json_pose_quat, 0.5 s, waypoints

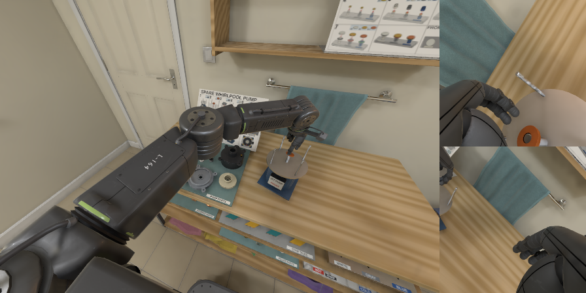R 419 -385 382, 0 0 -100, 100 0 0, 81, tips 13 -10 103, 18 89 104, 3 90 105, -11 90 102, -24 88 86. L 621 -119 211, -12 9 -99, -89 44 15, 46, tips 13 -10 105, 20 -69 105, 5 -68 105, -8 -34 55, -18 -33 50. Base. Head 18 42. Camera 133 23 606, 71 23 -67, 31 -95 0
{"right": {"position": [0.419, -0.385, 0.382], "rotation": [0.001, -0.707, -0.708, 0.000], "gripper": 0.081, "thumb": [0.013, -0.010, 0.103], "index": [0.018, 0.089, 0.104], "middle": [0.003, 0.090, 0.105], "ring": [-0.011, 0.090, 0.102], "little": [-0.024, 0.088, 0.086]}, "left": {"position": [0.621, -0.119, 0.211], "rotation": [0.026, 0.524, -0.848, -0.070], "gripper": 0.046, "thumb": [0.013, -0.010, 0.105], "index": [0.020, -0.069, 0.105], "middle": [0.005, -0.068, 0.105], "ring": [-0.008, -0.034, 0.055], "little": [-0.018, -0.033, 0.050]}, "base": [0.000, 0.000, 0.000], "head": [0.313, 0.731]}

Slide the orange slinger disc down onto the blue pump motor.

{"right": {"rotation": [0.001, -0.707, -0.707, 0.000]}, "left": {"position": [0.621, -0.117, 0.195], "rotation": [0.002, 0.571, -0.821, -0.007], "thumb": [0.013, -0.010, 0.104]}}
